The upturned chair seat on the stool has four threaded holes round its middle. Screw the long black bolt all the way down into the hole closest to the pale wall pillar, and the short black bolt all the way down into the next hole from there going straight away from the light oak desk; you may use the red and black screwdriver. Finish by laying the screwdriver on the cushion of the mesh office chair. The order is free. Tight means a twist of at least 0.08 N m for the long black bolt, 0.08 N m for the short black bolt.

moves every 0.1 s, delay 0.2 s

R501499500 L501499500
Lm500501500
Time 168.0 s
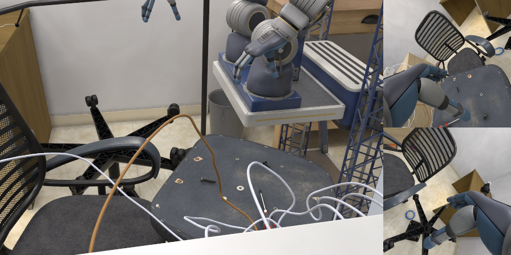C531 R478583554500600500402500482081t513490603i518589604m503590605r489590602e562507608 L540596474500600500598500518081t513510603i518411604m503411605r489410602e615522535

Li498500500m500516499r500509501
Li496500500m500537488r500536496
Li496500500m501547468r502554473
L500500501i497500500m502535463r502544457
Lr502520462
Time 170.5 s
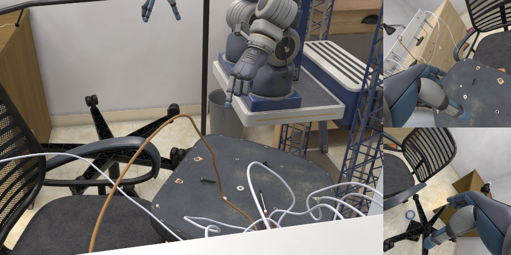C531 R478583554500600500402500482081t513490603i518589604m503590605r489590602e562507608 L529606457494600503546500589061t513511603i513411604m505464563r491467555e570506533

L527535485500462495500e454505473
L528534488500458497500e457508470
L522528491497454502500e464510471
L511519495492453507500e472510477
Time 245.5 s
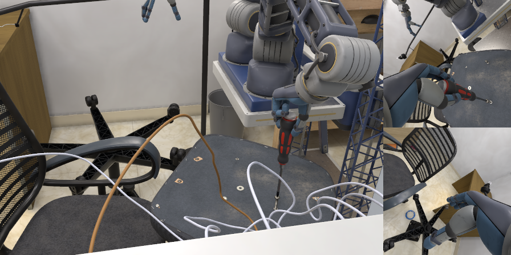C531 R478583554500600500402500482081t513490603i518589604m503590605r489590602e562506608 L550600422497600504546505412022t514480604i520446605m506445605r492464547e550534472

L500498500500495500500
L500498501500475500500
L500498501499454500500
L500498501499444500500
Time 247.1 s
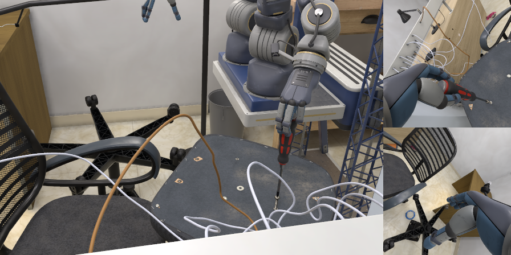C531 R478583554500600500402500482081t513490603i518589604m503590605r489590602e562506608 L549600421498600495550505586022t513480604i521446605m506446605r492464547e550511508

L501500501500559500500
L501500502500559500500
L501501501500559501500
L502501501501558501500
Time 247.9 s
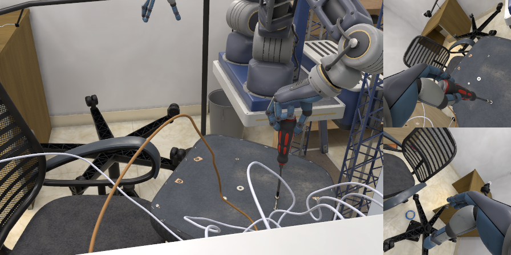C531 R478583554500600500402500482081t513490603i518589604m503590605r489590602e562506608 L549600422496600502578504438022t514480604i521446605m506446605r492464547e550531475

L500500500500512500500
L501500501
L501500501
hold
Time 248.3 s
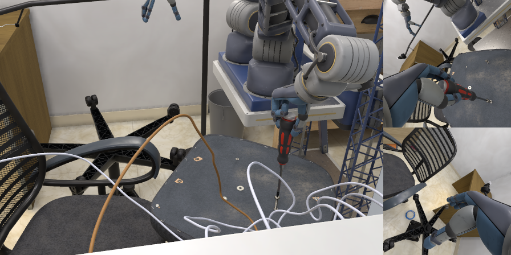C531 R478583554500600500402500482081t513490603i518589604m503590605r489590602e562506608 L549601422497600503547504412022t514480604i521446605m506446605r492464547e549534472

L501499500
L501498500500496500500
L500498501500476500500t500478493e509492507
L500498501500454500500
L500498501500444501500
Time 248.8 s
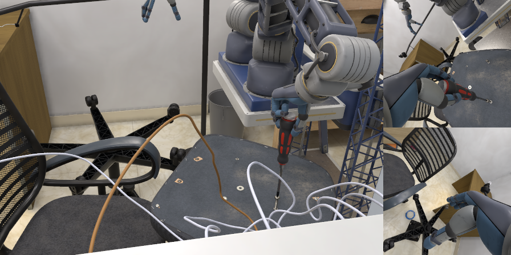C531 R477583554500600500402500482081t513490603i518589604m503590605r489590602e562506608 L549600421497600503560504420022t514480604i521446605m506446605r492464547e550533473

L500498500500442501500
L500499500500442500500
L500499500500442500500
L500498500499443500500
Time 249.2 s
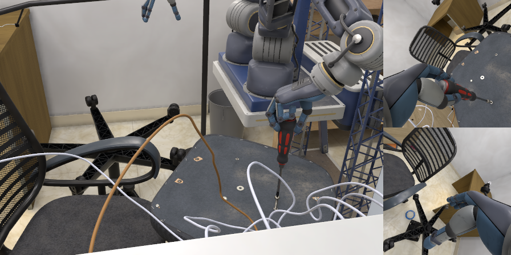C531 R478583554500600500402500482081t513490603i518589604m503590605r489590602e562506608 L549600421495600499600504493022t513480604i521446605m506446605r492464547e552522486

L501498500499443500500
L501499500500442500500
L502499500500446500500
L502500500499466500500
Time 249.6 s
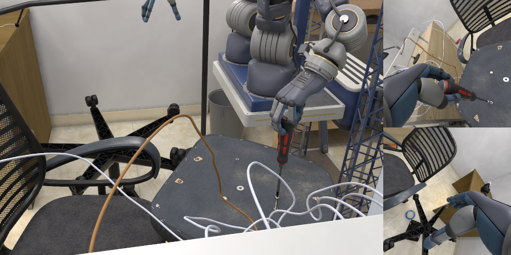C531 R478583554500600500402500482081t513490603i518589604m503590605r489590602e562506608 L549600421497600496570505572022t513480604i521446605m506446605r492464547e550512505

L501500499499492500500
L501500499500523499500
L500500500500546499500e503511466
L501500501500557500500
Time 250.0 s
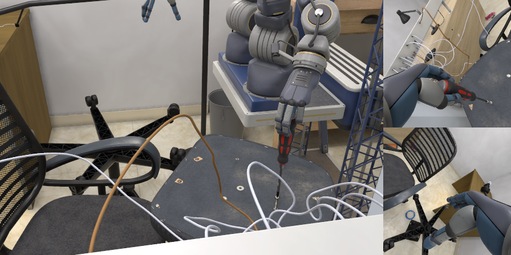C531 R478583554500600500402500482081t513490603i518589604m503590605r489590602e562506608 L549600421498600495558505582022t513480604i521446605m506446605r492464547e550511508

L501500501500559501500
L501500501500559501500
L502501502500559500500
L502501502500558500500
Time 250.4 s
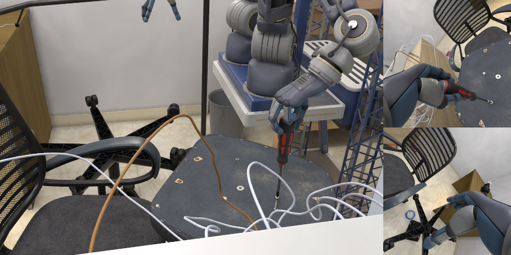C531 R478583554500600500402500482081t513490603i518589604m503590605r489590602e562506608 L549600421496600498599505509022t513480604i521446605m506446605r492464547e551520489

L502500501500558500500
L502500500501558500500
L501500500501554500500
L501500500500534500500
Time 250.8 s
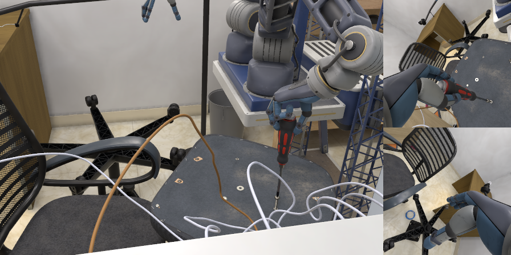C531 R478583554500600500402500482081t513490603i518589604m503590605r489590602e562506608 L549601422496600502571504430022t513480604i521446605m506446605r492464547e550531475

L500500501500512500500
hold
L501500501
L501500500
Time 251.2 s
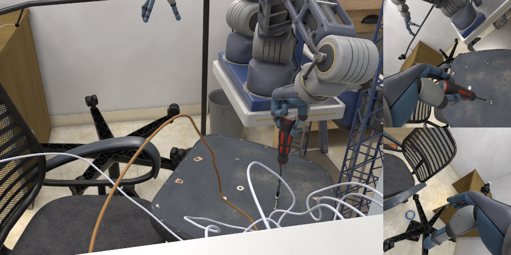C531 R478583554500600500402500482081t513490603i518589604m503590605r489590602e562506608 L549601422497600504547505412022t513480604i521446605m506446605r492464547e549534472

L501499500
L501498500500496500500
L500498501500476500500
L500498501500454500500e511482516
L500498501500444500500
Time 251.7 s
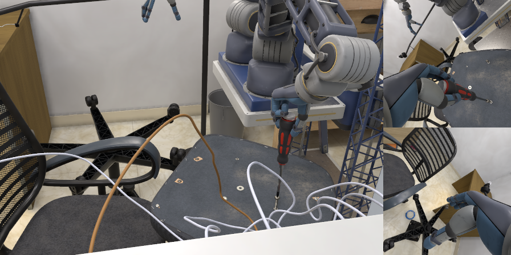C531 R477583554500600500402500482081t513490603i518589604m503590605r489590602e562506608 L549600421497600503559504420022t513480604i521446605m506446605r492464547e549533473

L500498500499442501500
L500498500499442501500
L501498500500442500500
L500499500500442500500
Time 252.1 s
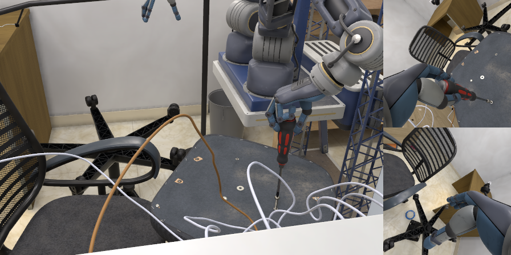C531 R478583554500600500402500482081t513490603i518589604m503590605r489590602e562506608 L549600421495600499600505493022t513480604i521446605m506446605r492464547e552522486

L500499500500442500500
L501499500500443500500
L502499499499447500500
L502499500499466500500
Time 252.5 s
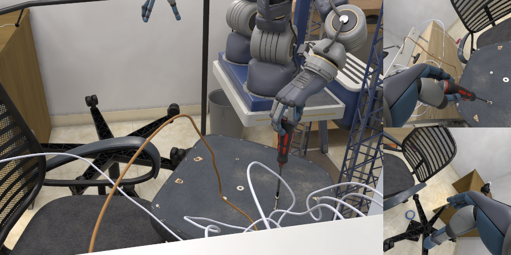C531 R478583554500600500402500482081t513490603i518589604m503590605r489590602e562506608 L549600421497600496570505572022t513480604i521446605m506446605r492464547e550512505

L501500500500492500500
L501501500500523499500
L500500500500546499500
L501500500500557500500e504518456
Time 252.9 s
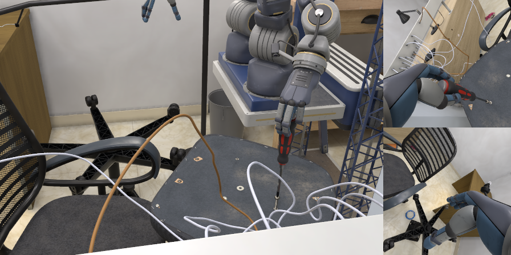C531 R478583554500600500402500482081t513490603i518589604m503590605r489590602e562506608 L549601421498600496558505582022t513480604i521446605m506446605r492464547e550511508

L501500501500559501500
L502500502500559501500t502478493i498508498
L502501502500559500500
L502501501500559500500
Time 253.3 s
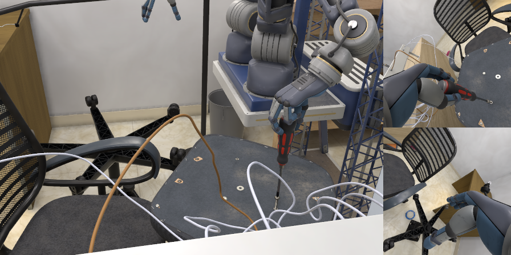C531 R478583554500600500402500482081t513490603i518589604m503590605r489590602e562506608 L549601421496600498599504510022t513480604i521446605m506446605r492464547e551520489

L502500501500559500500
L502500501500558500500
L502500500501554500500
L501500500501534500500
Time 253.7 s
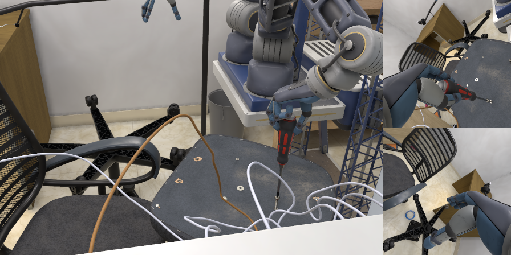C531 R478583554500600500402500482081t513490603i518589604m503590605r489590602e562506608 L549601422496600502571504430022t514480604i520446605m506446605r492464547e550531475

hold
hold
hold
L501499500
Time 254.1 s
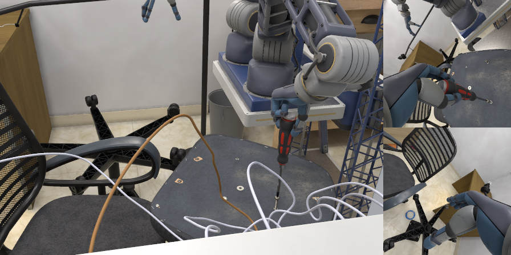C531 R478583554500600500402500482081t513490603i518589604m503590605r489590602e562506608 L549601422497600504547505412022t514480604i520446605m506446605r492464547e549534472

L501498500500496500500
L500498501500476500500
L500498501499454500500
L500498501499444501500e511476524
L500498500500442501500
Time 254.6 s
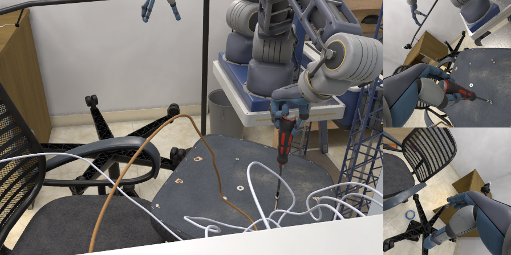C531 R478583554500600500402500482081t513490603i518589604m503590605r489590602e562506608 L549600421497600502575504434022t514480604i520446605m506446605r492464547e550531475

L501498500500442501500
L500498500500443500500
L500499500500443500500
L500499500500442500500t500478493m498514494
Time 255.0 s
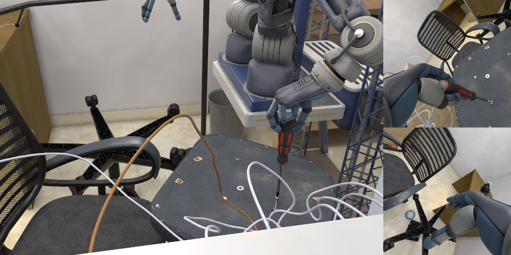C531 R478583554500600500402500482081t513490603i518589604m503590605r489590602e562506608 L549600421496600498599505514022t514480604i520446605m506446605r492464547e551519490

L501499500500442500500
L502499500499446500500
L502499500499467500500
L501500500500492499500
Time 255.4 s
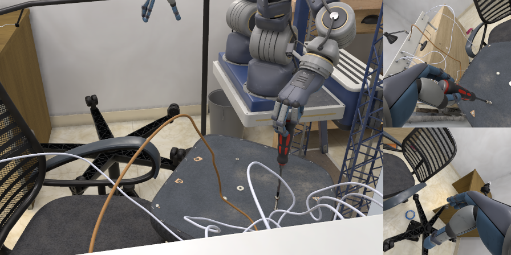C531 R478583554500600500402500482081t513490603i518589604m503590605r489590602e562506608 L549601421498600496554505584021t514480604i520446605m504446605r492464547e550511509

L501501499500522499500
L501500500500546500500
L501500501500557500500
L501500501500559500500t499479493i499508497e505521453
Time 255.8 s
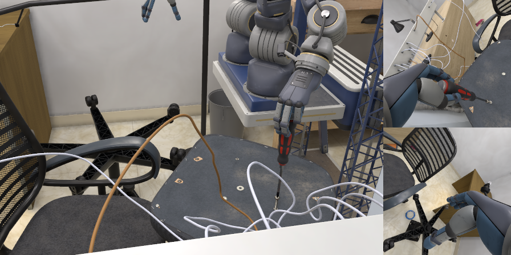C531 R478583554500600500402500482081t513490603i518589604m503590605r489590602e562506608 L549601421497600496572504569021t514480604i520446605m504446605r492464547e550513504

L502500501500559500500
L502500501500559501500
L501500501500558501500
L502500501500558500500
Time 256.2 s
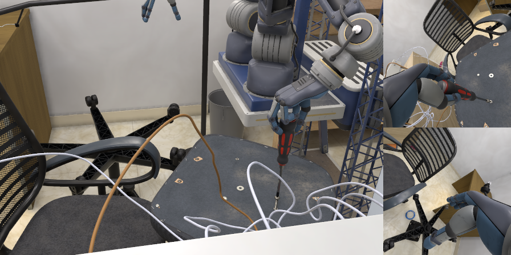C531 R478583554500600500402500482081t513490603i518589604m503590605r489590602e562506608 L549601421496600499599504487021t513480604i520447605m504446605r492464547e552523485

L502500501500558500500
L501500501501554500500
L501500501501533500500
L500500500500512500500
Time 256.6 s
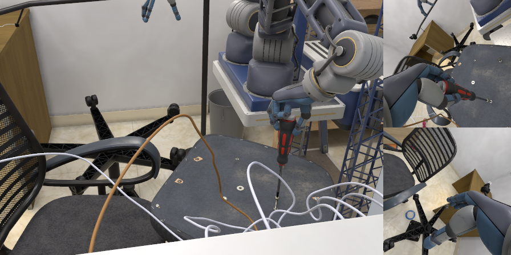C531 R478583554500600500402500482081t513490603i518589604m503590605r489590602e562506608 L549601422497600503556504417021t513480604i520447605m504446605r492464547e549533473

L501500500
hold
hold
L501499501
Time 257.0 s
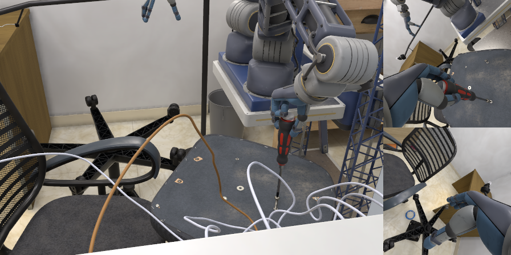C531 R478583554500600500402500482081t513490603i518589604m503590605r489590602e562506608 L549601421497600503546504412021t513480604i520447605m504446605r492464547e549534472

L501498501500495500500
L500498501500475500500
L500498501500454500500
L500498500500444500500e510476524
L500498500499442500500
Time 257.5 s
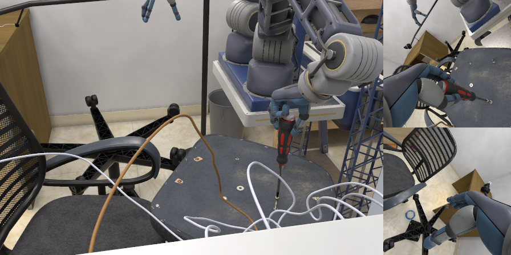C531 R478583554500600500402500482081t513490603i518589604m503590605r489590602e562506608 L549601422496600502575504434021t512480604i520447605m504446605r492464547e550531475

L500498500499442501500
L500498500500443501500
L501498500500443500500
L501499500500442500500
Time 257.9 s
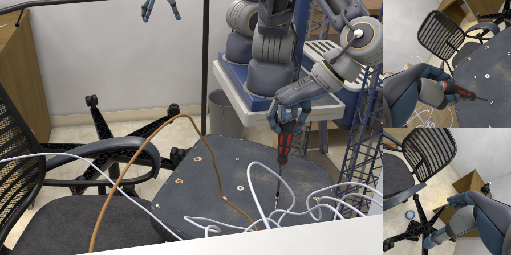C531 R478583554500600500402500482081t513490603i518589604m503590605r489590602e562506608 L549600421495600498599505514021t512480604i520447605m504445605r492464547e551519490

L501499500500442500500
L501499500500446500500
L501499500499467500500
L501500500499492499500
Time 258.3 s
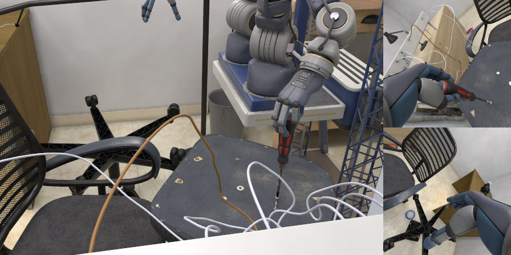C531 R478583554500600500402500482081t513490603i518589604m503590605r489590602e562506608 L549601421498600496554505584021t512480604i520447605m504446605r492464547e550511508

L501500499500522499500
L500500500500547499500
L501500501500557500500
L502500501500559501500
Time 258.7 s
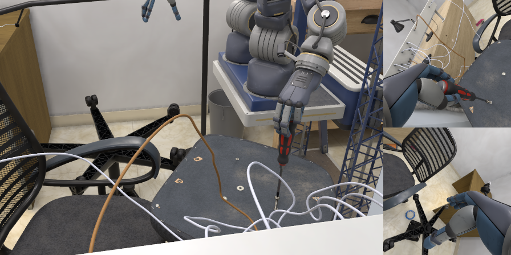C531 R478583554500600500402500482081t513490603i518589604m503590605r489590602e562506608 L549601421498600496573504568021t512480604i520447605m504445605r492464547e550513504

L502500501500559501500
L502500501500558500500e505526458
L502500501500558500500
L502500501500558500500
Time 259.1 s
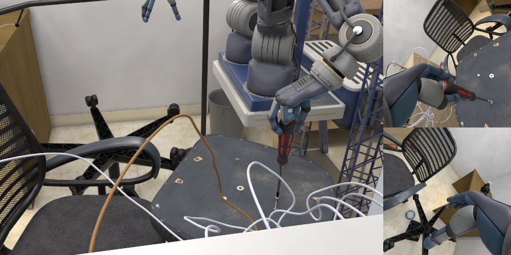C531 R478583554500600500402500482081t513490603i518589604m503590605r489590602e562506608 L549601421496600499599504487021t512480604i520447605m504445605r492464547e551523485

L501500501501558500500
L501500501501554500500
L501500501500533500500
L500500501500512500500
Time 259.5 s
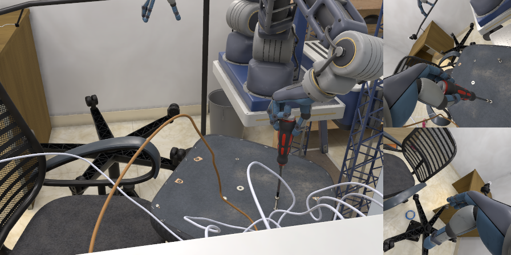C531 R478583554500600500402500482081t513490603i518589604m503590605r489590602e562506608 L549601422497600503556505417021t512480604i520447605m504445605r492464547e549533473

hold
L501500500
hold
L501499501
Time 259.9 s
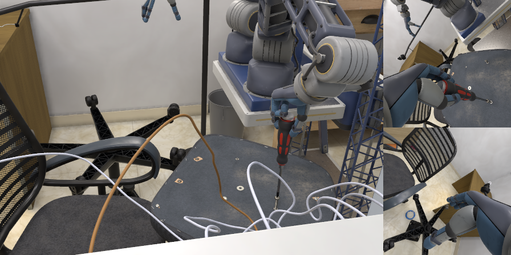C531 R478583554500600500402500482081t513490603i518589604m503590605r489590602e562506608 L549601421497600504546505412021t512480604i520447605m504445605r492464547e548534472

L500498501500495500500
L500498501500475500500
L500498500499454500500
L501498500499444500500
L500498500500442501500e508474530
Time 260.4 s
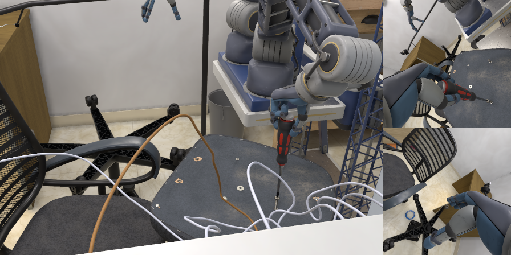C531 R478583554500600500402500482081t513490603i518589604m503590605r489590602e562506608 L549601422497600503567504426021t512480604i520447605m504445605r492464547e550531475

L500498500500442501500
L500498500500443500500i498508498m501515493
L500498500500443500500
L501499500499442500500
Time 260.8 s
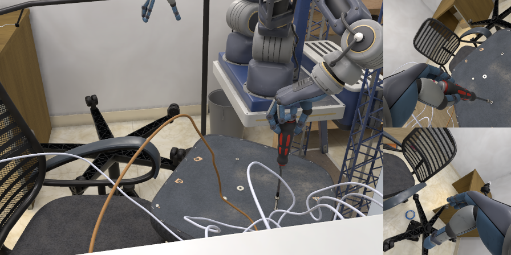C531 R478583554500600500402500482081t513490603i518589604m503590605r489590602e562506608 L549601421495600499600505504021t512480604i520447605m504445605r492464547e551520490

L501499500499442500500
L502499500500446500500t502478494m499514494
L502499500500467500500
L501500500499492500500
